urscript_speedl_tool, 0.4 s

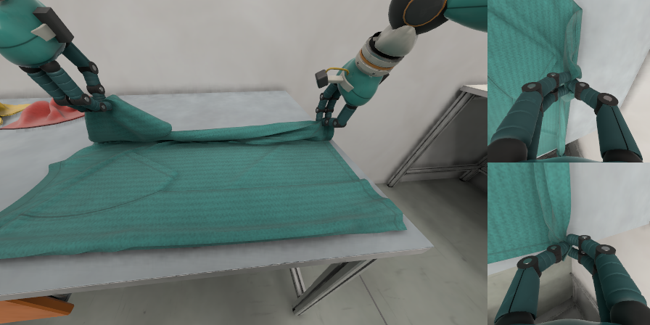R 206 180 386, -6 88 47, -9 -48 87, 0, tips 0 -8 144, 12 5 147, -12 4 147. L -270 107 304, -4 91 40, -11 -40 91, 0, tips 0 6 145, 12 -4 147, -12 -6 146. Base. Head 0 40. Camera 406, 0 64 76, 100 0 0

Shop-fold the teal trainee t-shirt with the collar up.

speedl(in_tool([0.001, -0.026, 0.000, -0.07, -0.01, 0.00]), a=5) # right
rq_move(255) # right
set_thumb([0.000, 0.000, 0.000]) # right
set_index([0.000, 0.000, 0.000]) # right
set_middle([0.000, 0.000, 0.000]) # right
speedl(in_tool([0.001, -0.068, 0.001, -0.06, 0.01, 0.00]), a=5) # left
rq_move(255) # left
set_thumb([0.000, 0.000, 0.000]) # left
set_index([0.000, 0.000, 0.000]) # left
set_middle([0.000, 0.000, 0.000]) # left
set_base([0.000, 0.000, 0.000])
set_head([0.00, 0.00])
